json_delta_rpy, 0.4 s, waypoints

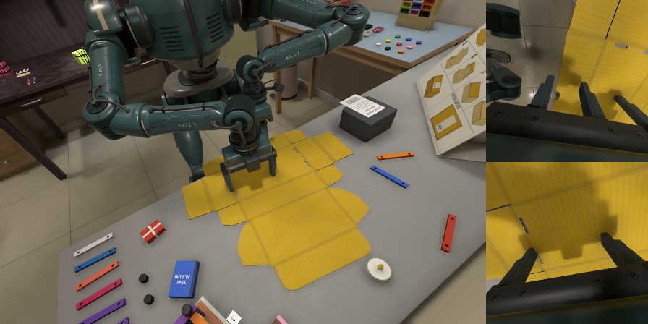R 488 3 720, 1 0 -100, 1 100 0, 110. L 360 91 731, 18 0 -98, 98 -1 18, 44. Base. Camera 872 -95 1198, -68 15 -72, 35 93 -14

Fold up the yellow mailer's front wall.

{"right": {"position": {"x": -0.1, "y": -44.9, "z": -10.0}, "rotation": {"roll": -1.1, "pitch": 0.2, "yaw": -0.2}}, "left": {"position": {"x": -0.1, "y": -36.1, "z": 2.0}, "rotation": {"roll": 0.0, "pitch": 0.1, "yaw": 0.0}}, "base": {"forward": -0.1, "left": -0.1, "turn_left": 0.0}}
